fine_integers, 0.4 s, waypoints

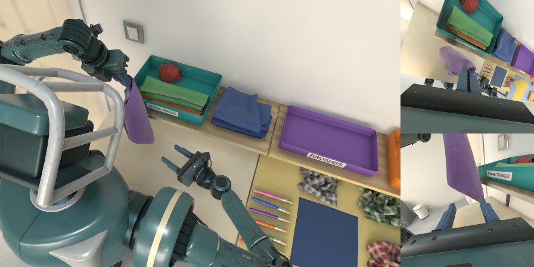R 360 -92 341, 33 94 -9, 94 -33 1, 55. L 402 67 584, 40 -25 -88, 12 -94 32, 3. Base. Camera -127 -306 1167, 59 14 -80, 33 -94 7
35976,-9237,34082,-15266,-10942,-14068,5451,40180,6657,58416,27748,2693,5534,285,0,0,0

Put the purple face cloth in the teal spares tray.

35947,-8439,33734,-14900,-10446,-14643,5451,40307,6473,58516,27772,3208,5525,319,1,2,0
